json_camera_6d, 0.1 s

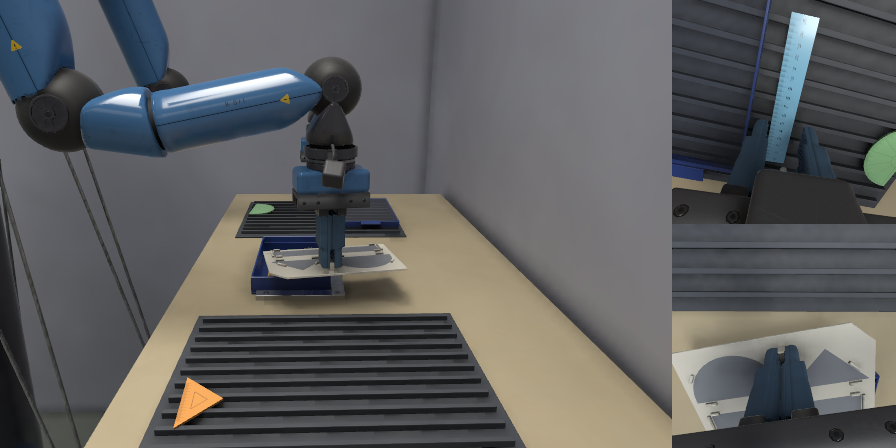R -8 45 710, -1 96 28, -97 5 -22, 5. L -32 -70 1168, -2 96 28, -99 1 -11, 31. Base. Camera 317, 1 -96 -29
{"right": {"position": [-0.008, 0.045, 0.710], "rotation": [0.231, 0.274, -0.933, -0.973, 0.055, -0.225], "gripper": 0.005}, "left": {"position": [-0.032, -0.070, 1.168], "rotation": [0.105, 0.283, -0.954, -0.994, 0.010, -0.106], "gripper": 0.031}, "base": [0.000, 0.000, 0.000]}

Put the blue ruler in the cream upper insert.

{"right": {"position": [-0.012, 0.040, 0.724], "rotation": [0.389, 0.261, -0.884, -0.921, 0.100, -0.376], "gripper": 0.000}, "left": {"position": [-0.032, -0.069, 1.170], "rotation": [0.096, 0.287, -0.953, -0.995, 0.008, -0.098], "gripper": 0.031}, "base": [0.000, 0.000, 0.000]}
